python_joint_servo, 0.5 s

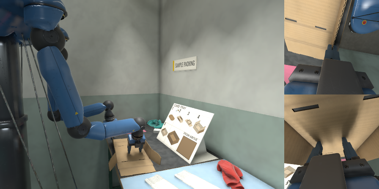R joints -16 10 79 28 -79 109, 491 8 20, 5 50 -87, -99 11 0, 60. L joints -5 -10 113 0 -97 -91, 393 187 55, 10 0 -99, -99 11 -10, 2. Torso joints 742. Base. Camera 155 -943 462, 38 92 -10, 93 -38 -1
right.servo_j([-0.275, 0.170, 1.386, 0.495, -1.370, 1.898])
right.gripper.move(0.060)
left.servo_j([-0.096, -0.173, 1.967, -0.009, -1.691, -1.582])
left.gripper.move(0.002)
torso.move(0.742)
base.move(0.000, 0.000, 0.000)

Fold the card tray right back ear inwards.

right.servo_j([-0.277, 0.175, 1.352, 0.497, -1.342, 1.887])
left.servo_j([-0.095, -0.178, 1.968, 0.003, -1.694, -1.589])
left.gripper.move(0.040)
